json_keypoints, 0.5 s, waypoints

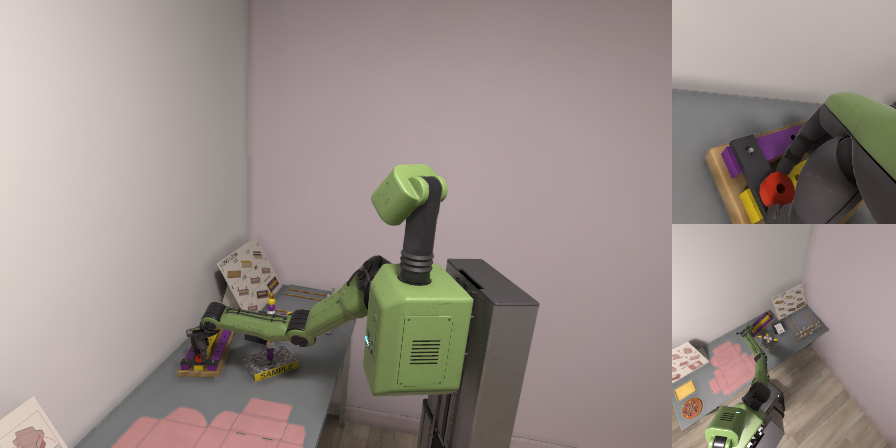R 591 -516 69, 1 0 -100, 53 -85 0, 16, tips 10 25 123, 16 66 125, 7 44 71, -10 41 64. Base. Camera 320 745 895, -13 -96 -26, -99 12 6
{"arm": {"points": [589.7, -515.7, 189.3, 581.2, -500.7, 69.2, 600.1, -530.8, 69.4], "thumb": [9.9, 24.5, 123.4], "index": [16.4, 65.7, 124.6], "middle": [6.7, 44.4, 71.4], "ring": [-9.8, 40.9, 63.8]}, "base": [0.0, 0.0, 0.000]}

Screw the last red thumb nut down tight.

{"arm": {"points": [587.6, -516.5, 190.7, 577.8, -499.0, 70.6, 599.4, -534.2, 70.8], "thumb": [14.9, 21.7, 124.5], "index": [15.1, 70.4, 125.1], "middle": [6.2, 44.4, 72.4], "ring": [-9.8, 40.4, 64.8]}, "base": [-0.1, 0.0, -0.001]}
